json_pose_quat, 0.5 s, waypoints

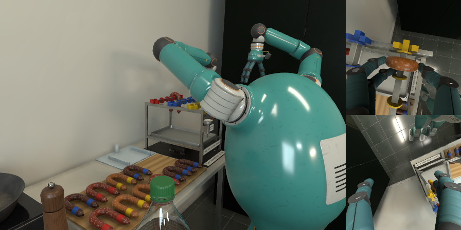R 329 -278 403, 0 0 -100, 0 100 0, 126, tips 0 -75 146, 12 74 147, -12 74 147. L 466 -110 284, 27 -33 -90, -86 -51 -7, 53, tips 0 38 145, 12 -42 147, -12 -22 144. Base. Camera -476 757 504, 81 -54 -23, -55 -83 1
{"right": {"position": [0.329, -0.278, 0.403], "rotation": [0.001, 0.001, 1.000, 0.001], "gripper": 0.126, "thumb": [0.000, -0.075, 0.146], "index": [0.012, 0.074, 0.147], "middle": [-0.012, 0.074, 0.147]}, "left": {"position": [0.466, -0.110, 0.284], "rotation": [0.078, 0.844, -0.489, 0.207], "gripper": 0.053, "thumb": [0.000, 0.038, 0.145], "index": [0.012, -0.042, 0.147], "middle": [-0.012, -0.022, 0.144]}, "base": [0.000, 0.000, 0.000]}

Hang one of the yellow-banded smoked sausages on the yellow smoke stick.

{"right": {"rotation": [0.000, 0.001, 1.000, 0.001]}, "left": {"position": [0.466, -0.109, 0.284], "gripper": 0.060, "thumb": [0.000, 0.042, 0.145], "index": [0.012, -0.047, 0.147], "middle": [-0.012, -0.026, 0.144]}, "base": [-0.001, 0.000, 0.000]}
